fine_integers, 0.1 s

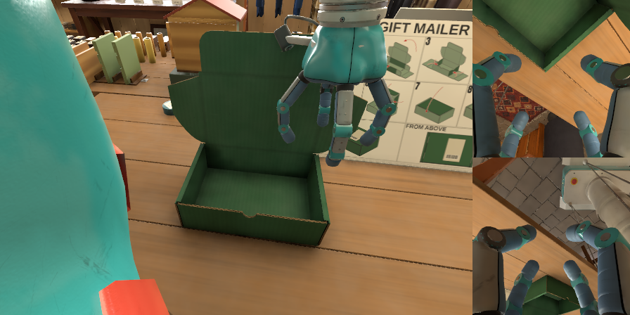R 329 -216 191, -1 21 -98, -71 69 15, 45, tips 0 -29 124, 29 0 123, 0 29 123, -29 0 123. L 358 197 193, -1 -13 -99, 71 70 -10, 80, tips 0 46 123, 47 0 123, 0 -47 123, -46 0 123. Base. Head 55 42. Camera 124 68 372, 42 61 -67, 82 -57 0
32929,-21555,19129,-11777,28166,2952,4451,0,-2907,12352,2880,0,12312,0,2885,12338,-2855,0,12333,35777,19732,19296,11841,28602,-1998,7962,0,4644,12331,4680,0,12310,0,-4658,12285,-4627,0,12335,0,0,0,9604,7348

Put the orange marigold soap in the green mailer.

32922,-21498,20803,-11779,28175,2956,4465,0,-2916,12350,2889,0,12307,0,2842,12306,-2900,0,12303,35714,19706,20968,11848,28603,-2009,8008,0,4712,12318,4729,0,12332,0,-4589,12300,-4602,0,12284,-23,1,-3,9601,7347
